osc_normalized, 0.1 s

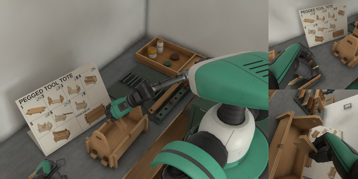R 466 -6 178, 44 -22 -87, 35 93 -6, 7, tips 15 38 125, 22 60 124, 4 60 123, -12 69 122, -28 71 110. L 439 336 194, -9 -49 -86, -98 17 0, 20, tips 15 -22 124, 15 -71 125, 6 -44 74, -10 -40 66, -21 -39 60. Base. Camera -96 566 1131, 45 -55 -70, -77 -63 0

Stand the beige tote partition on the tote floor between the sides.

[-0.005, 0.005, -0.041, 0.000, 0.000, 0.000, 1.00, 0.000, 0.000, 0.000, 0.000, 0.000, 0.000, 0.000, 0.000, 0.000, 0.000, 0.000, 0.000, 0.000, 0.000, 0.000, 0.000, 0.000, 0.000, 0.000, 0.000, 0.000, 0.59, 0.000, 0.000, 0.000, 0.000, 0.000, 0.000, 0.000, 0.000, 0.000, 0.000, 0.000, 0.000, 0.000, 0.000, 0.000, 0.000, 0.000, 0.000]
